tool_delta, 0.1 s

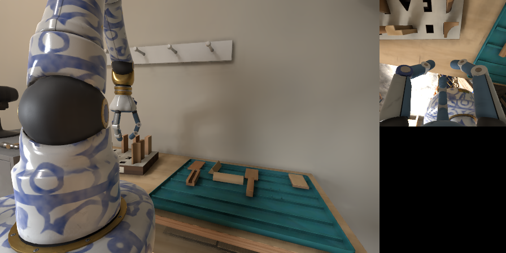R -239 144 681, -2 100 0, 79 1 -61, 37, tips 0 -26 147, 23 13 147, -23 13 146. Base. Camera 314, 0 15 99, 100 -3 0

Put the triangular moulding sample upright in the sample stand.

R499499500500500500499t500500500i500500500m500500500 B500489500
